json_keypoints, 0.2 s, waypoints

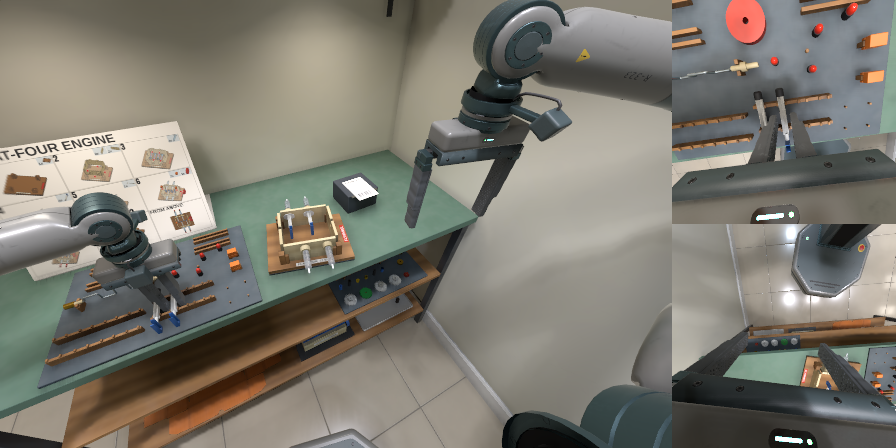R 431 -295 273, 0 0 -100, 0 100 0, 128. L 523 283 36, 0 0 -100, 21 -98 0, 23. Base. Head -13 43. Camera 135 -19 576, 71 -17 -68, -23 -97 0
{"right": {"points": [430.9, -295.4, 392.9, 430.7, -369.3, 272.8, 430.7, -221.3, 272.9]}, "left": {"points": [523.3, 283.6, 155.8, 527.4, 262.3, 35.8, 518.4, 304.6, 35.7]}, "base": [0.0, 0.0, 0.000], "head": [-0.230, 0.751]}

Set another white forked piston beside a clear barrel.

{"right": {"points": [430.9, -295.2, 393.0, 430.7, -369.2, 272.9, 430.7, -221.2, 273.0]}, "left": {"points": [523.4, 283.7, 155.4, 527.6, 262.4, 35.4, 518.4, 304.6, 35.4]}}
